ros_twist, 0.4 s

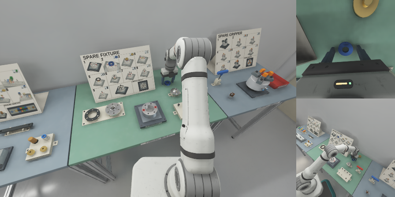R 701 0 865, -1 0 -100, 29 -96 0, 70. Camera 1 150 1489, 65 0 -76, 0 -100 0

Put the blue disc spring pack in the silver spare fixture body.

twist: {linear: {x: 0.000, y: 0.001, z: 0.001}, angular: {x: 0.00, y: 0.00, z: 0.00}}
gripper: {position: 0.039}
